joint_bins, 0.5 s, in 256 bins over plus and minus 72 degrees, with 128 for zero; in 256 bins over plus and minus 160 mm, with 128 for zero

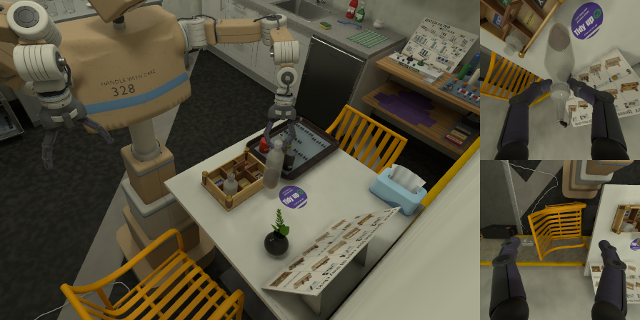R joints 157 29 -131 108 -73 52 65, 336 -278 1406, 0 0 -100, 0 100 0, 126, tips 0 -74 146, 0 74 147. L joints 104 45 -98 88 -70 9 4, 506 287 1243, 29 -25 -93, 67 75 1, 20, tips 0 19 145, 0 -19 146. Torso joints 748. Base. Camera 976 -337 1947, -50 48 -72, 64 77 6

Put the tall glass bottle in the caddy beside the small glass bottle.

128 128 128 128 128 128 128 255 128 128 128 128 128 128 137 134 129 171 126 122 167 12 128 128 128 128 128 128 128 128 128 128
